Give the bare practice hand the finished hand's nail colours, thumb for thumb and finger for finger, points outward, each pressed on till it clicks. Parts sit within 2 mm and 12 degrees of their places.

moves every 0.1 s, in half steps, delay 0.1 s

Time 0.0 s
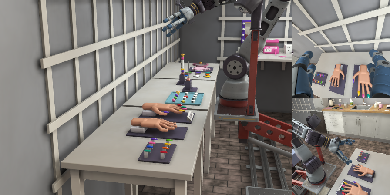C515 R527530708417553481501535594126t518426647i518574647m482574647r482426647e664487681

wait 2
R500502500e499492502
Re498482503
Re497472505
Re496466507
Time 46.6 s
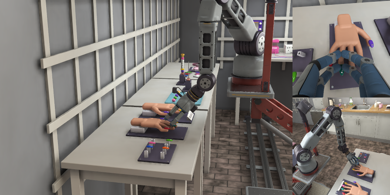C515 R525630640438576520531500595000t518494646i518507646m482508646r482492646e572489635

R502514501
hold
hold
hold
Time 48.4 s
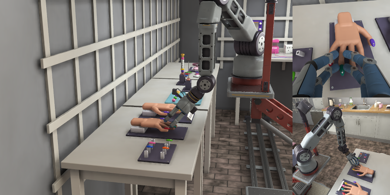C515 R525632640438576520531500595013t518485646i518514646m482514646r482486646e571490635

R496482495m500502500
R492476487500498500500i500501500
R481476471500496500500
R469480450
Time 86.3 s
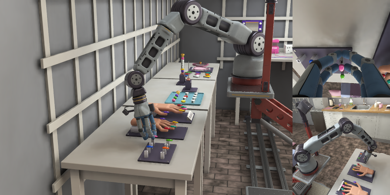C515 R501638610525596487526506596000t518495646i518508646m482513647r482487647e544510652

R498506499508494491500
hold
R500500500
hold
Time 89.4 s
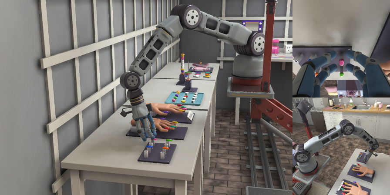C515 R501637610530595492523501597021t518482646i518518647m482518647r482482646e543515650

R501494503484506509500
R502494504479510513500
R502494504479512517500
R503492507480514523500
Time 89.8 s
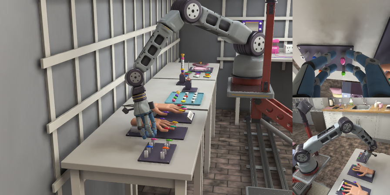C515 R501636610522595479527515595021t518482646i518518647m482518647r482482646e544509653

R505492503484512528500
R505492503489512531500
R504492501496512531500
R504492501502510533500
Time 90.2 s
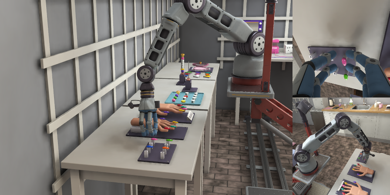C515 R501634610500595468531530590021t518482646i518518647m482518647r482482646e548498656

R504494501507506533500
R506496502511506534500
R506496499515504532500
R505496496518502531500
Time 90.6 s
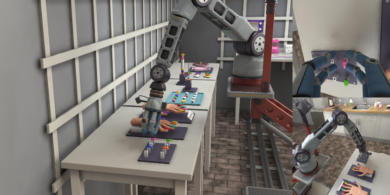C515 R501633611476594474528532590021t518482646i518518647m482518647r482482646e555492653

R503496495519502529500
R505496496523502527500
R507500497527502525500
R505502496527502525500
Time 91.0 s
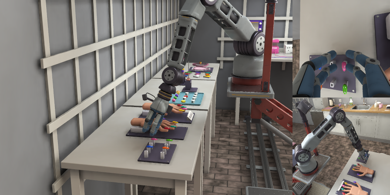C515 R502632610457590489524523594021t518482646i518518647m482518647r482482646e561491645

R503502495525502524500
R504502493526502522500
R504502493525504517500
R503502495522504515500
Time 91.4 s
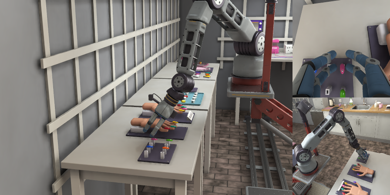C515 R502632610444583503522511597021t518482646i518518647m482518647r482482646e566494636

R502502497515502510500
R501502498510502507500
hold
hold
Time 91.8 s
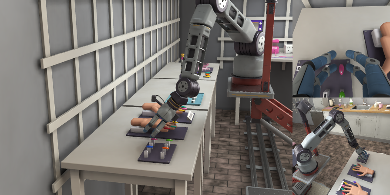C515 R502632610439577515524500597021t518482646i518518647m482518647r482482646e568498631

R500498500502500501500
hold
hold
R501506498t500501500i500498500m500498500r500501500
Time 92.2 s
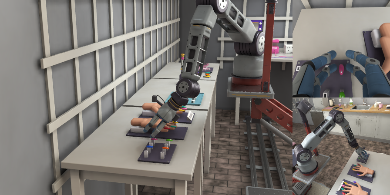C515 R502632610438577516524500597021t518482646i518518647m482518647r482482646e568498630

R501512498t500502499i500496499m500496499r500503499
R501514498t500511496i500484494m500484494r500516494
R500512500t500502500i500499500m500499500r500502500
R500510500t500505498i500491497m500492497r500508497
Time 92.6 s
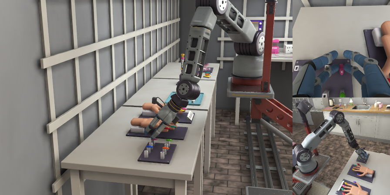C515 R503634609438577516524500597006t518488644i518509644m482509644r482490644e568500630

R500508500t500496502i500506503m500506503r500494503
Ri500505502m500505502
hold
Rt500499501
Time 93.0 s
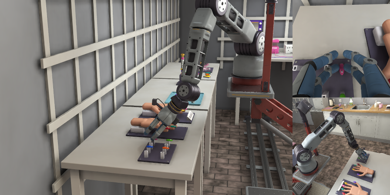C515 R503635609438577516524500597012t518485646i518513646m482513646r482486646e568501629

hold
Rt500501500i500498500m500499500r500501500
Rt500504500i500495500m500495500r500505500
Rt500505500
Rt500505500i500495500m500495500r500505500
Rt500505500i500495500m500499500r500505500
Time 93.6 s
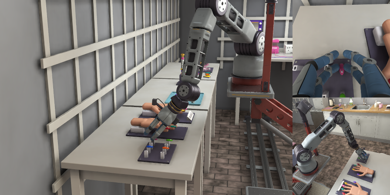C515 R503635609438577516524500597007t518488646i518511647m482512647r482489647e568501629

Rt500505500i500495500m500501500r500502500
Rt500505500i500495500r500500499
Rt500501499i500496498m500494498r500505498
Rt500504497i500492496m500489496r500510496
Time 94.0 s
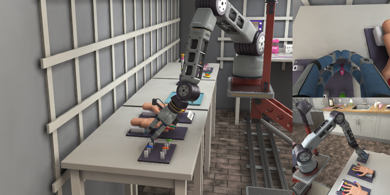C515 R503635609438577516524500597000t518493647i518507647m482512647r482491647e568501629

Rt500502498i500496497m500493498r500506498
Ri500496498m500494498r500505498
hold
hold
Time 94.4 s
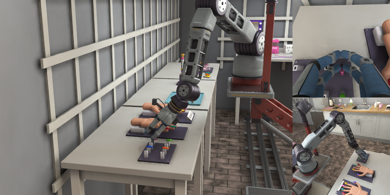C515 R503635609438577516524500597000t518493646i518506646m482509646r482492646e568501629

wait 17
Ri500496498
hold
R500500500t500502499
R500498500
R500496500
R500494500
hold
R500498500
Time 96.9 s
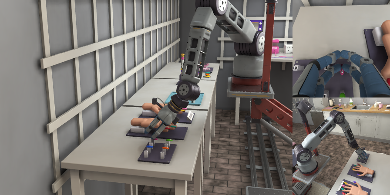C515 R503634609438577516524500597000t518493646i518506646m482509646r482493646e568500629

hold
hold
R500486500
R500474500i500497498
R504464505
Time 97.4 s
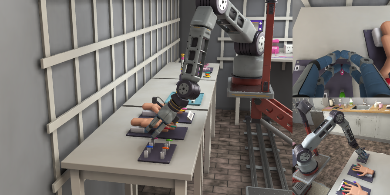C515 R503632609438577516524500597000t518493646i518506646m482509646r482493646e568500630

R510464514i500497499
R526466532
R541476550
R555486566
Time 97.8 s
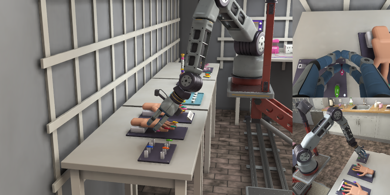C515 R505626613438577515524500597000t518493646i518506646m482509646r482492646e571492633

R562494576
R566498581
R566500581
R564502577
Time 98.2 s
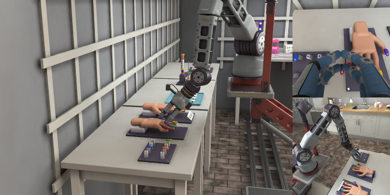C515 R520624630438577515524500597000t518493646i518506646m482509646r482493646e574485637

R560504572
R549508560
R538512545
R523516527
